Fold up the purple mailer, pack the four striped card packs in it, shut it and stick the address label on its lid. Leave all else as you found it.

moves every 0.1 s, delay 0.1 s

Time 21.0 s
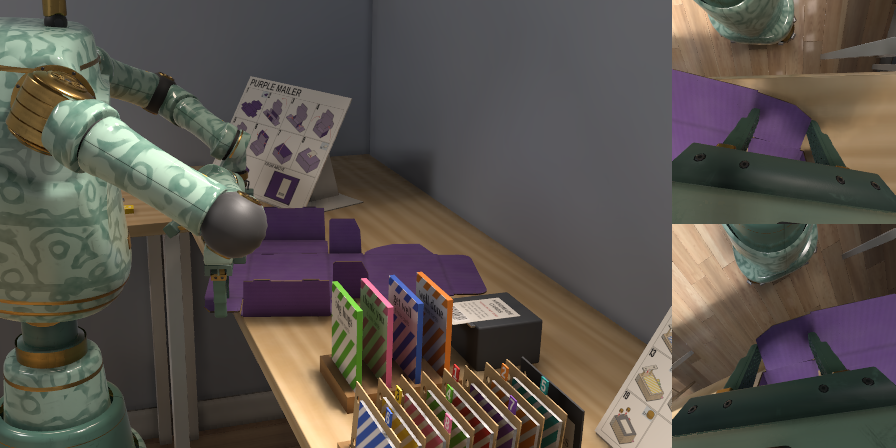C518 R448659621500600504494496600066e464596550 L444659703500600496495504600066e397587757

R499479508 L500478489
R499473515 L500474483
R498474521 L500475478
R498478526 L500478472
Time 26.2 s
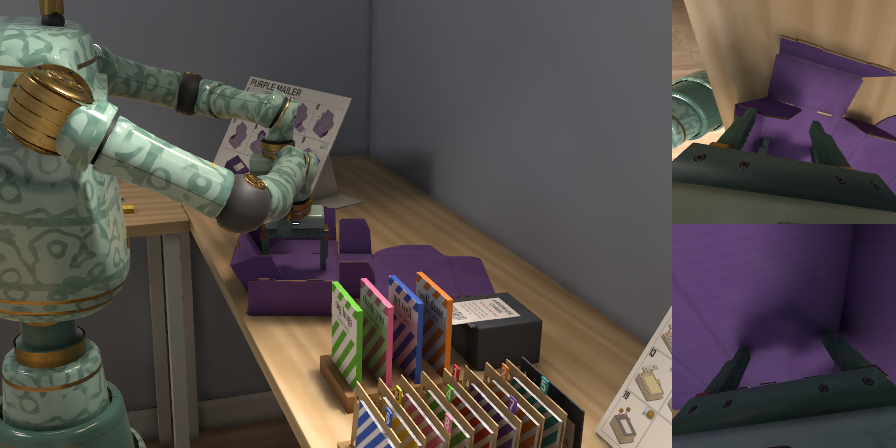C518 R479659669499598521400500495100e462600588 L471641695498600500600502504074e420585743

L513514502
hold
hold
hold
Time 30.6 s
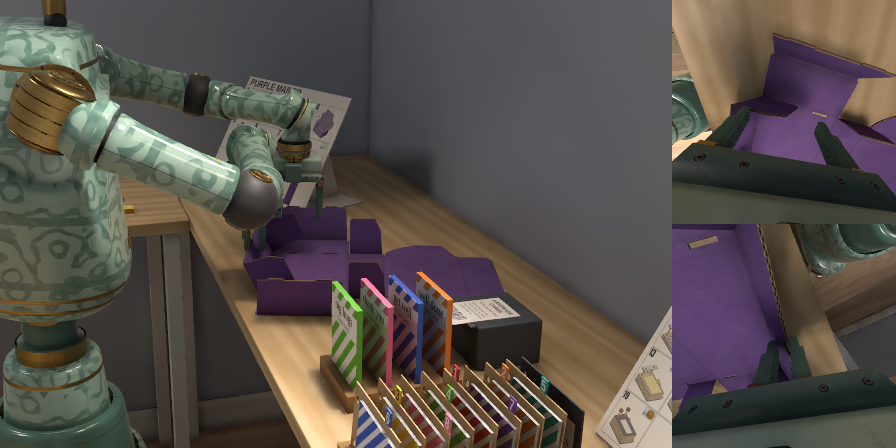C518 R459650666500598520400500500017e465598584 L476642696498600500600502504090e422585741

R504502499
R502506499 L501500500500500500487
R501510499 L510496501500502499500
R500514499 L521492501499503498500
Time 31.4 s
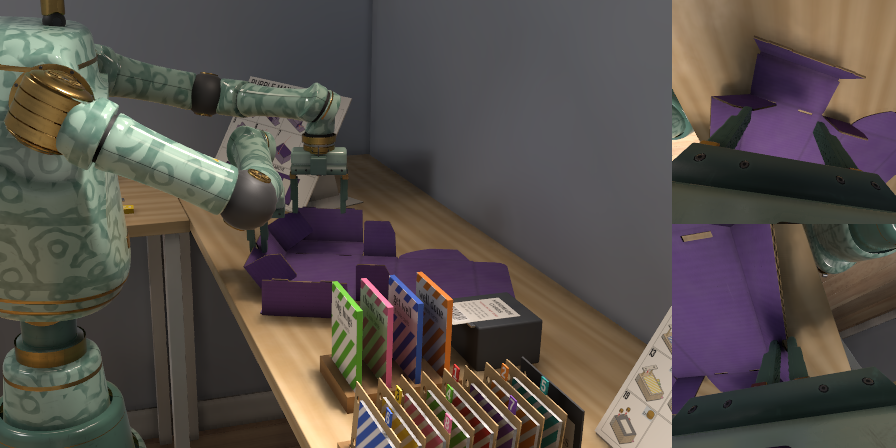C518 R461649667503598521400503498012e465598584 L495638696500600499600500500086e431583730

L541511501
L527522502
L514526503
L505528502
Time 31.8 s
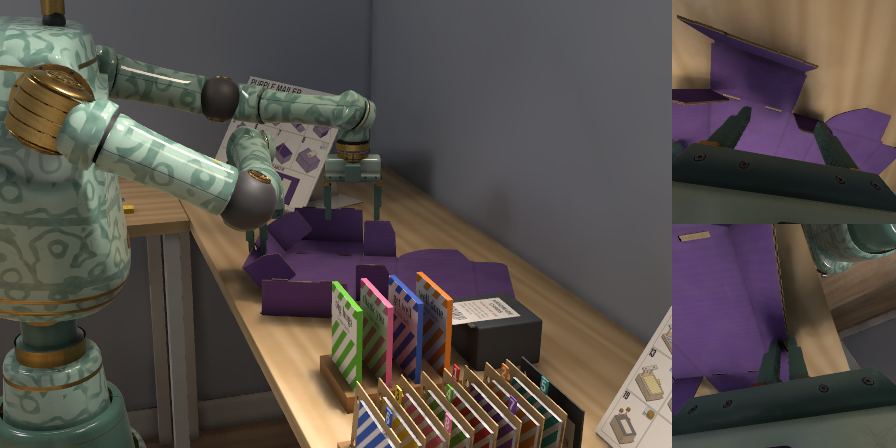C518 R460649667503598521400503498012e465598584 L507642697501600499600499500090e438583717

L501527500
hold
hold
hold
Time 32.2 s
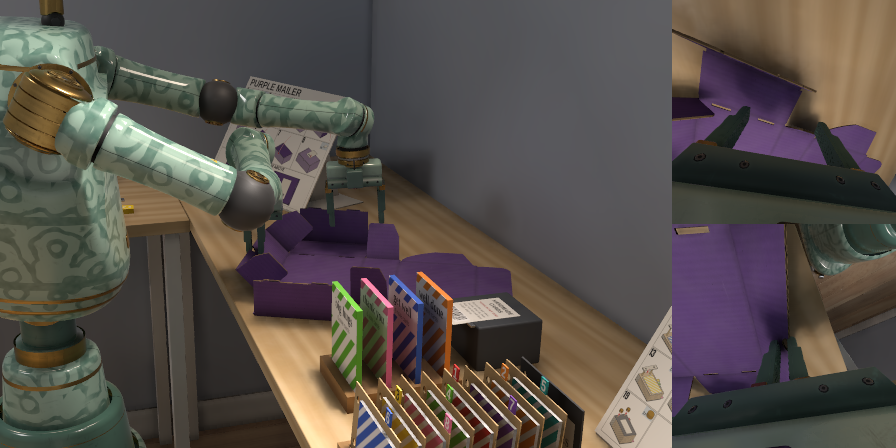C518 R459650667501598520400501498011e465598584 L509645699506600501600494503091e437585718

L496506493499503505500
L496496494499502503492
L496487492498503503500
L494483487496504503482
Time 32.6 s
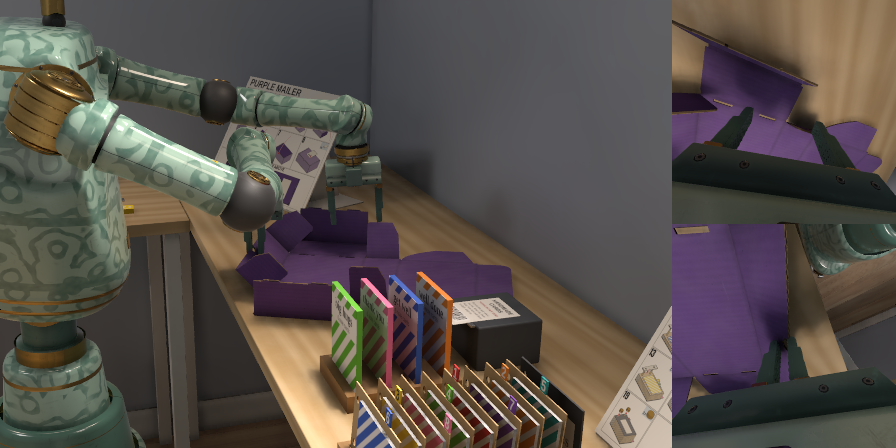C518 R460650667501598521400501499012e464598584 L508643697506600499600494501083e436585720

L491485476493507503500
L486496468491509505495
L488514472492508505500
L493528482495505503500
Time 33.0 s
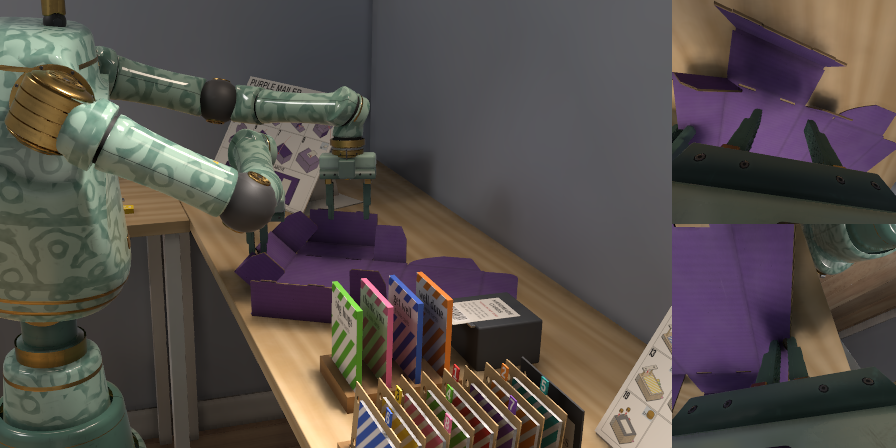C518 R461650667501598521400502499011e464598584 L503641686500599488600499491060e436586719

L497536491
L500537498
L501531500
L501524500
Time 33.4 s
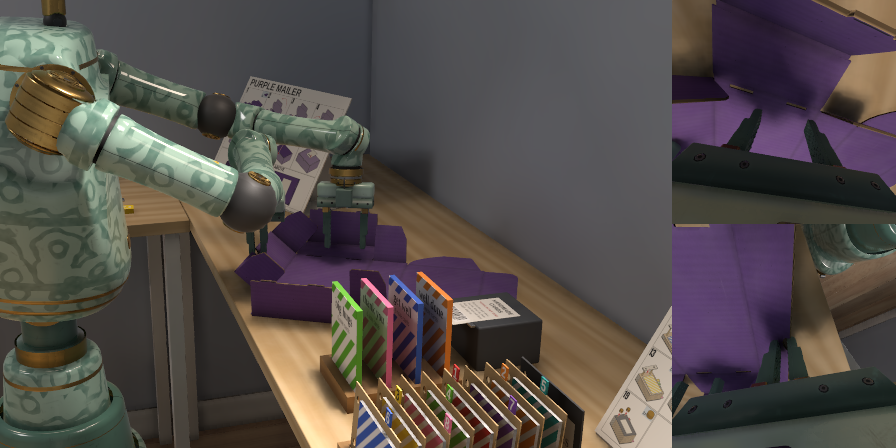C518 R461650667501598520400502499011e464598584 L502656684498599486599500489060e435593714

L500519500
R500506499500503502511 L500516500
R500503501500509502500 L500513500
R501500504500513503500
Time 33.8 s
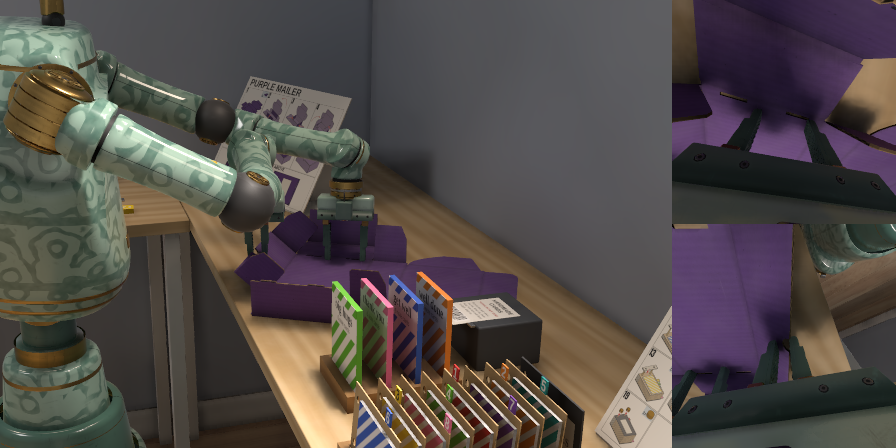C518 R460651667502598520400501504022e464599584 L502660684498599486599500489060e436594712

R507493504500510502500
R513491501
R518491498
R521493497
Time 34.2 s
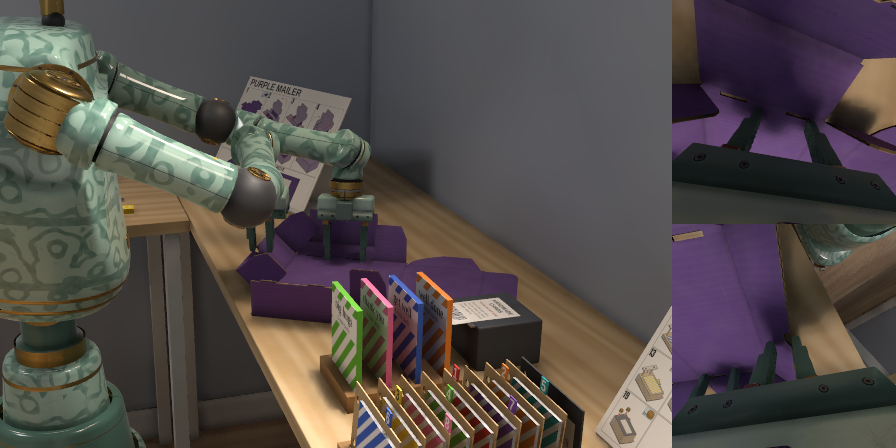C518 R464648667502598520401500513023e465596585 L502660684498599487599501489060e436594712

R522496497
R522500498500500499495
R514508499
R505513500500500500479
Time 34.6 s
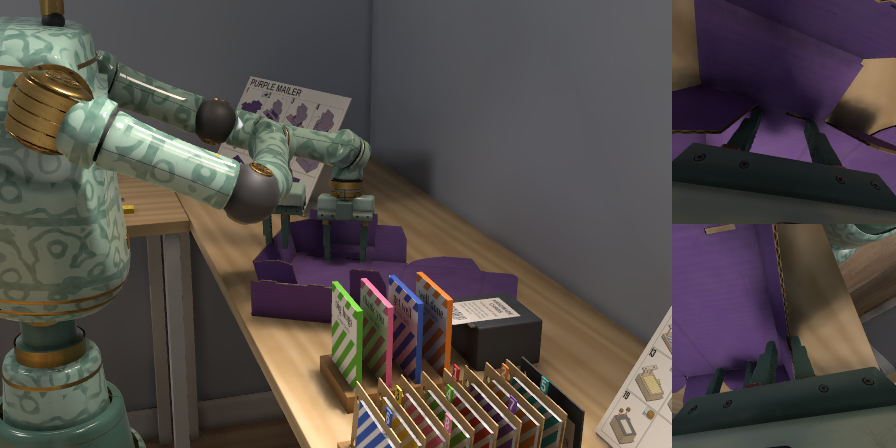C518 R471647666502598520401500512018e466595584 L502660684498599487599501489060e436594712

R498511501
R492509501
hold
R493509501
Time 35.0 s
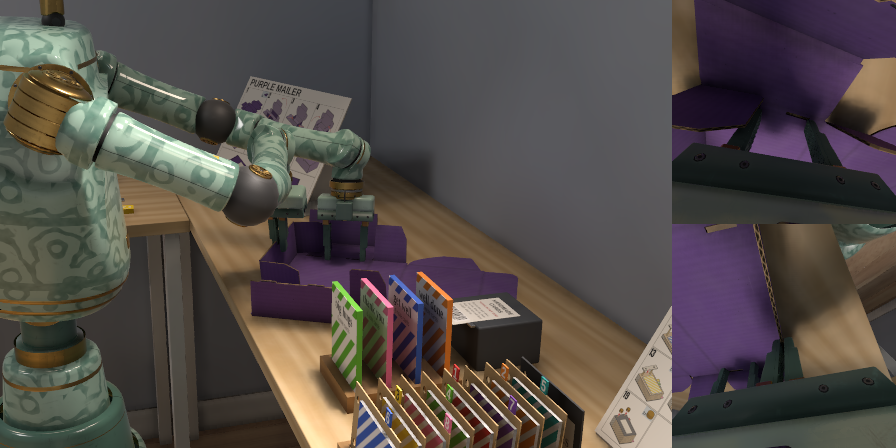C518 R471648666506598521401503515004e466596584 L502660684498599487599501489060e436594712

hold
hold
L501501498499501499500
R494508501 L502488495499502499500
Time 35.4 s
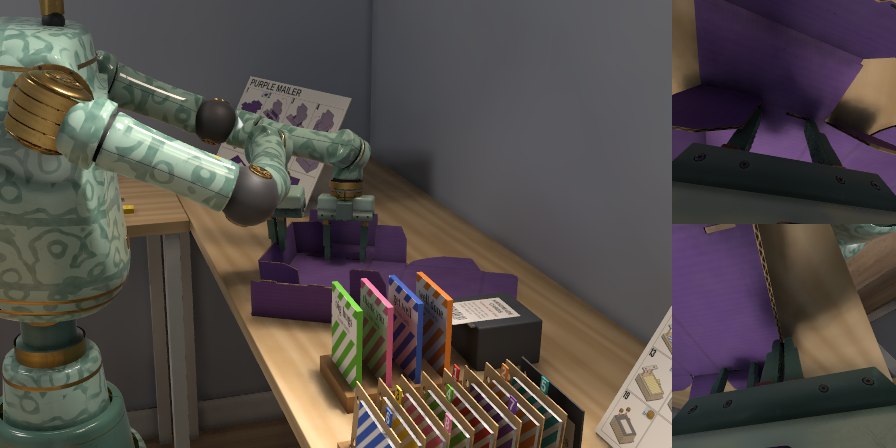C518 R471648666507598521401504515004e466596584 L502659684498599487599501489060e436594712

R494506501 L504469492499504499500
R493504501 L503456492499505499500
L502454492499505499500e508476506
R496504500 L503458493500504500504e507476503
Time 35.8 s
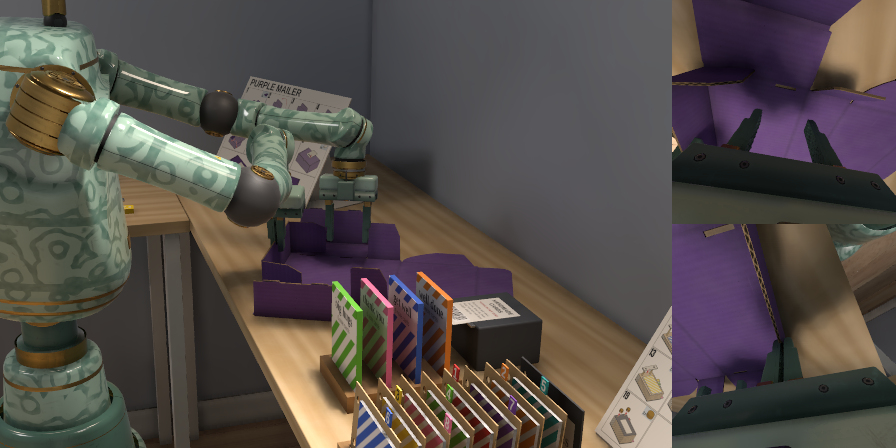C518 R470648667504598521401501514003e466596584 L504643680498599486598499483060e438587715

R494504499499496502500 L502474500501500501500
R490503497499493502500 L500492508502496501507
R486503496500491501500 L500500516503492500500
R484503495500489501500 L500501521504490500509
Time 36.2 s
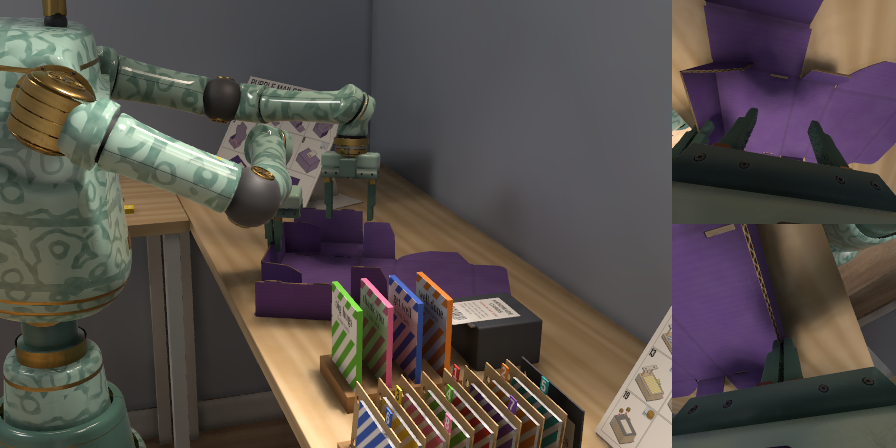C518 R468648666503598521400502507003e466596583 L505637683499599489599500487071e438583716

R482503494500488502500 L500501524505489500500
R483503494500488502500 L500500524505489500507
R485503495500490502500e496507497 L500500523505489499500
R488503497500493502500 L500501521504490499503
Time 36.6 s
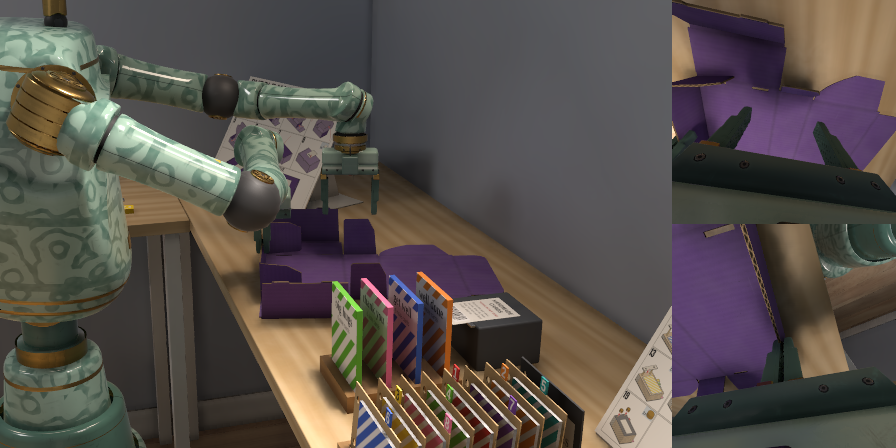C518 R462648663500598521400502492003e465597580 L505637693500600496600500504087e437582721

R492506498 L500501517503492500500
R495509499499498502500 L500500511502495501500
R496510499 L500500506502497500500
L500501502501499500500
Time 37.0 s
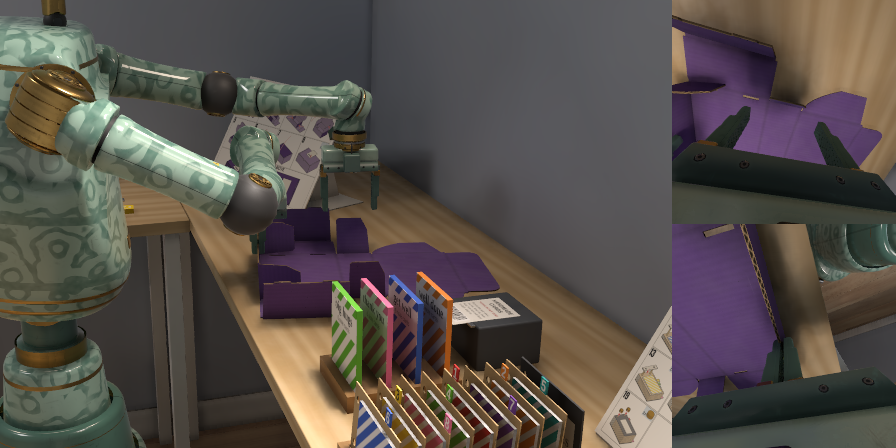C518 R461648663500598521401502489003e465598580 L505637698501600500599499513090e436581722

hold
hold
L502501508500501500475
L503502518500501500460
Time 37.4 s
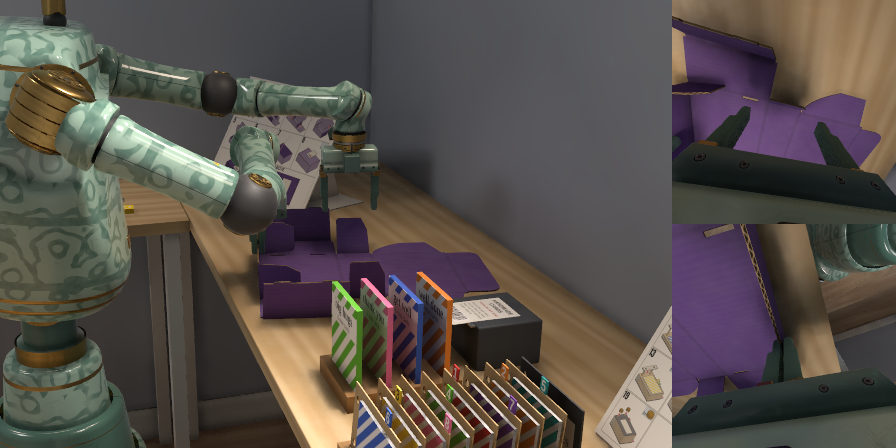C518 R461648663500598521401502489003e465598580 L505637700501600500599500513085e436581722

L503505524500501500460
L503509524500501500460
L502518514500500500463
L502524501500500499485
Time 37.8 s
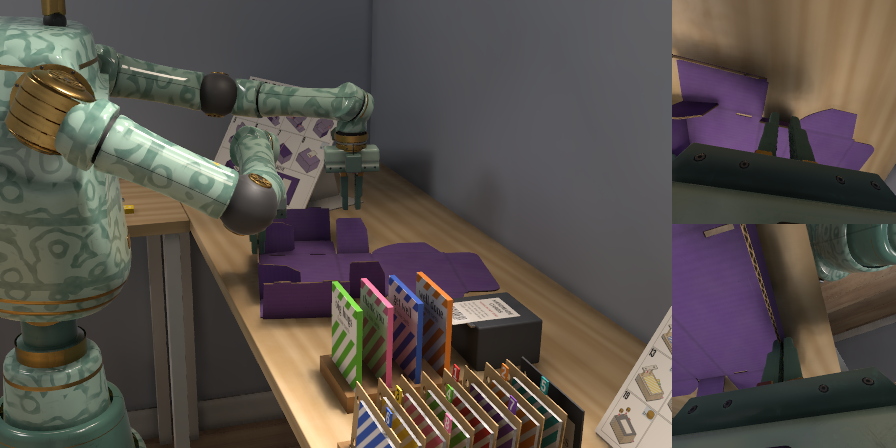C518 R461648663500598521401502489003e465598580 L506642709500600499599500512005e435583723

L503516485
L503503474500500500500
L503499468
L503503468498500500500
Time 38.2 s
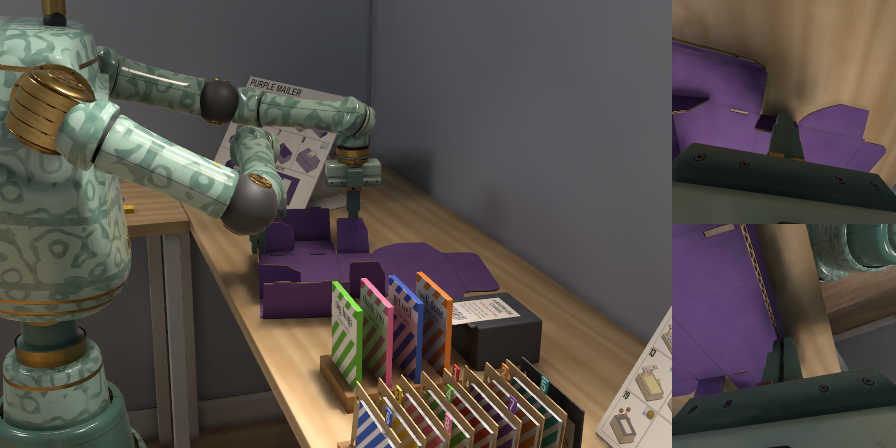C518 R461648663500598521401502489003e465598580 L507646699500600500599500512000e437585718

L504511471490500499500
L504518475481500498500
L502523482479500497500
L501521488482500497512
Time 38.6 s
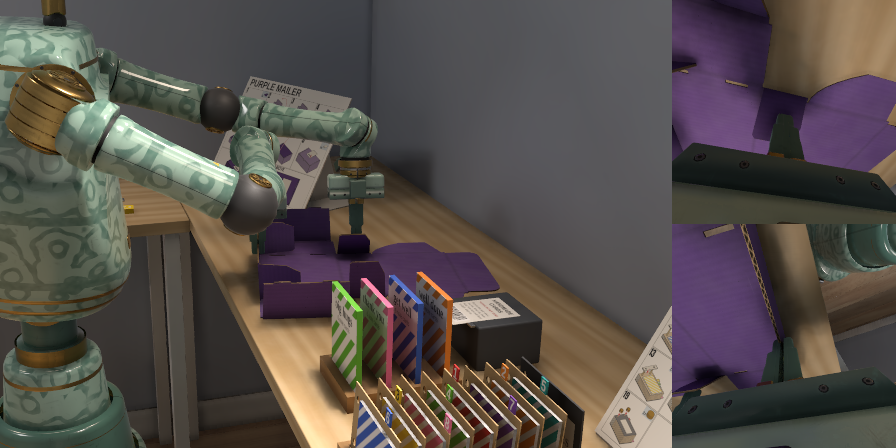C518 R461648663500598521401502489003e465598580 L508653688503597478599500512000e436590714

L501501496491500499500
L500477502501500500526
L499461506507500501500
L498460509510500501540
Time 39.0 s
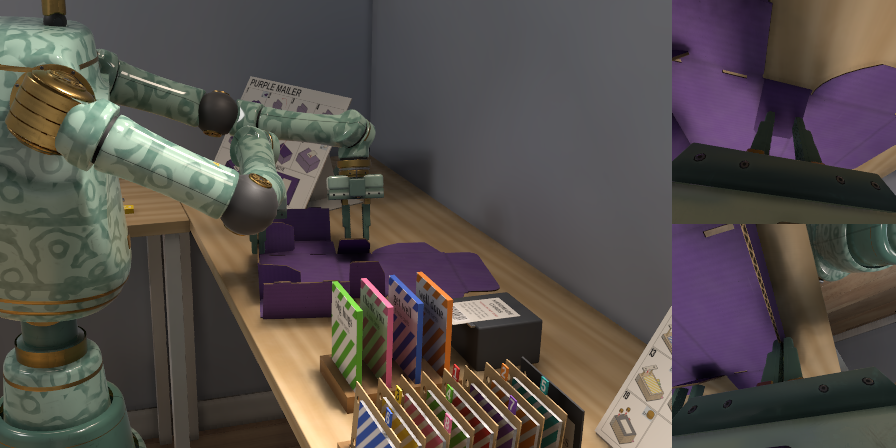C518 R461648663499598521401502489003e465598580 L508646688504597474599499512026e436588718

L498472516514500502540
L497488523517500503534
L496505521514500502500e502493501
L497518516509500501500
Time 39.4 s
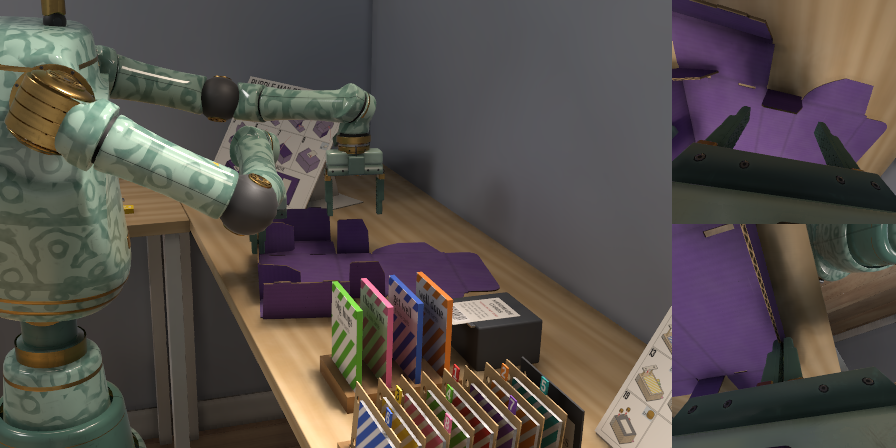C518 R461648663500598521401502489003e465598580 L507639696501600496599499512090e437583719

L497525510505500501500
L498524504
L500514501
hold
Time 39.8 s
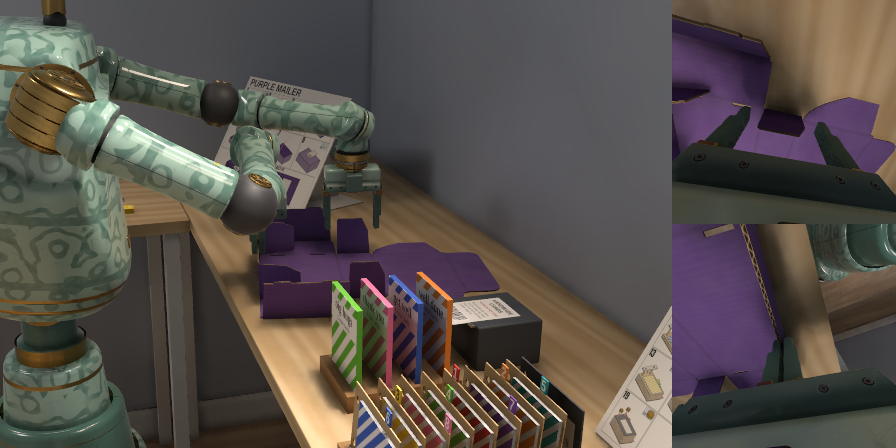C518 R461648663499598521401502489003e465598580 L506648698500600500599500511090e437586718

hold
L500500500
L499501500
L495502498
L491503496
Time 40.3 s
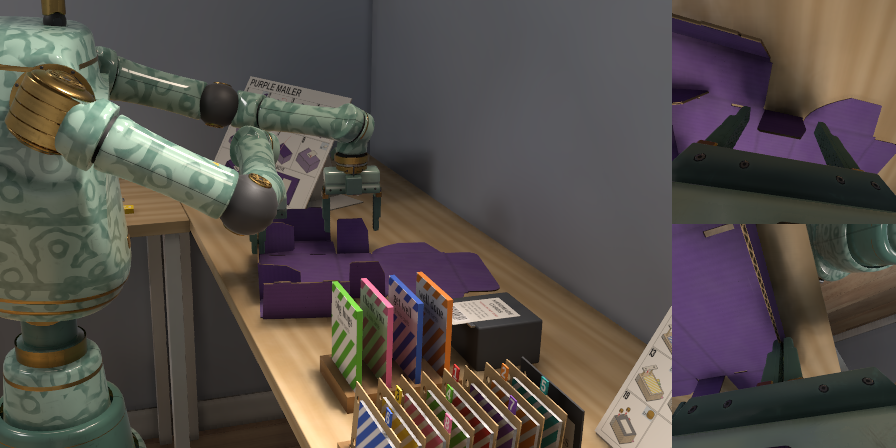C518 R461648663499598521401502489003e465598580 L505649698500600500599500512090e436587719

L489503495
L488502496
L486496496
L482490497499501501496
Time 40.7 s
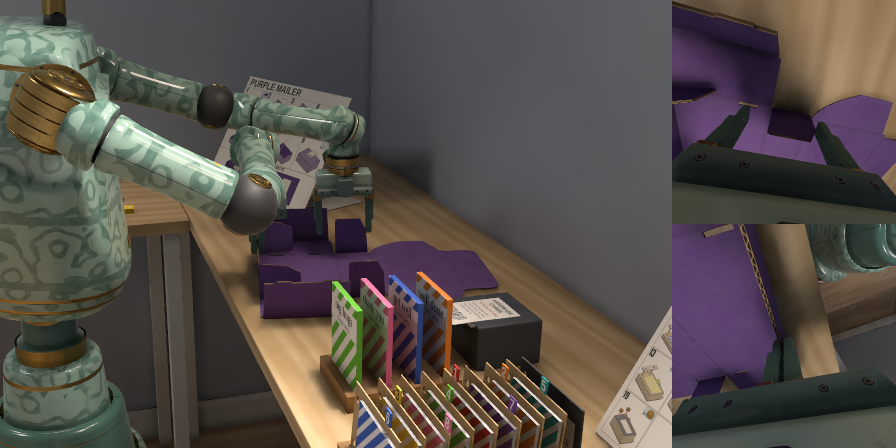C518 R460648663498598521401500488003e465598580 L501648696502600500599498512091e433588724

L480488498
L477489498500500502488
L474492498
L472498498499500503497
